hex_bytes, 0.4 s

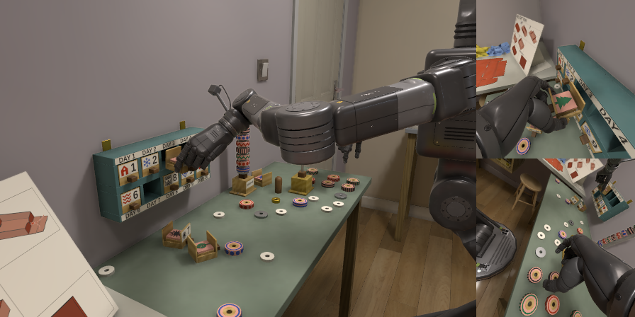R 411 367 1219, 1 100 0, -73 1 -69, 45, tips 15 6 124, 15 88 125, 6 44 74, -10 40 66, -21 39 59. L -135 276 860, -51 80 31, 53 0 85, 35, tips 16 -13 124, 16 -80 125, 7 -45 63, -10 -42 56, -22 -42 51. Base. Camera 499, 0 29 96, 100 1 0

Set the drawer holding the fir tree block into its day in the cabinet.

80080080080080080088780080080080080080080080080080080080080080080083E80584D80284C7DDCCE800800800800800800800800800800800800800800800800800800
